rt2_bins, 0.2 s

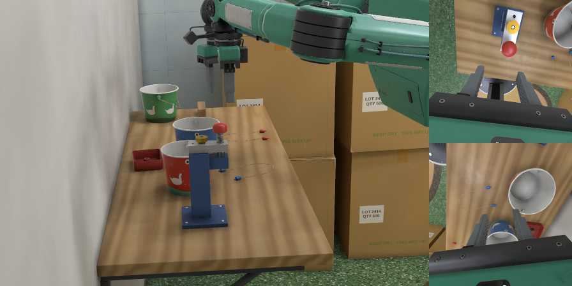R 516 -309 289, 0 0 -100, 96 26 0, 42. L 551 -58 331, 0 0 -100, -18 -98 0, 56. Base. Camera 942 1497 734, -21 -93 -31, -97 23 -3

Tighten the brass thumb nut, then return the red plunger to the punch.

0 128 128 128 128 128 128 158 123 134 138 128 128 128 124 128 128 128
